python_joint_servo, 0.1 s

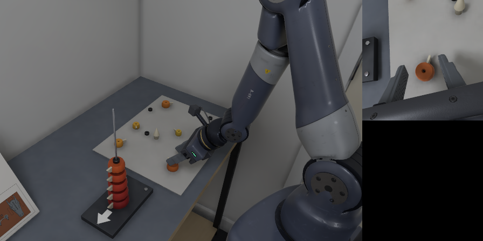R joints -8 40 128 150 31 10, 434 113 54, 57 34 -75, 50 -86 -1, 51. Torso joints 466. Base. Camera -69 516 661, 62 -51 -60, -58 -81 8
arm.servo_j([-0.145, 0.691, 2.240, 2.614, 0.535, 0.178])
arm.gripper.move(0.051)
torso.move(0.466)
base.move(0.000, 0.000, 0.000)

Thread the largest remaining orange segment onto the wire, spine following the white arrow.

arm.servo_j([-0.161, 0.784, 2.220, 2.689, 0.598, 0.110])
